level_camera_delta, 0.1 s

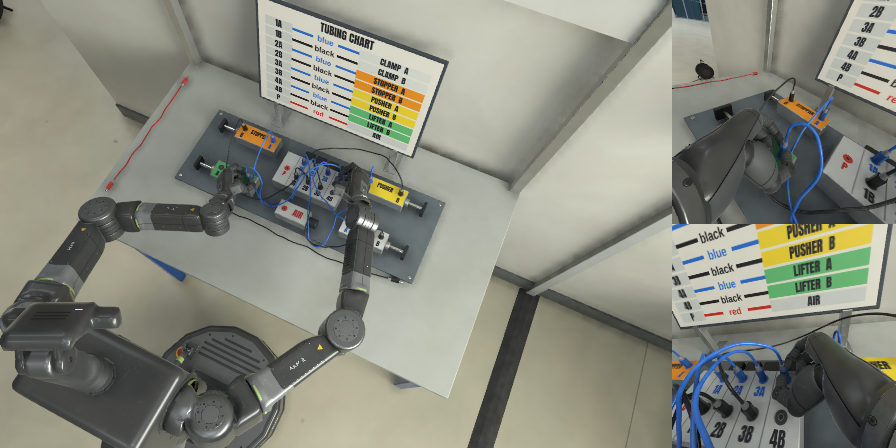R 13 1209 619, -58 65 50, 58 -11 81, 2, tips 20 35 107, 18 57 108, 7 45 63, -10 44 55, -22 42 51. L -252 1213 617, 58 67 47, 57 8 -82, 2, tips 20 -34 107, 19 -57 108, 7 -45 62, -10 -43 56, -22 -42 50. Base. Camera 2094, 0 93 36, 100 0 0

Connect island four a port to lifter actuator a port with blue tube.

R501503499499500500499t500514492i503487492m500500500r500500500l500500500 L499503499499500501498t500486492i503513492m500500500r500500500l500500500 B500500500
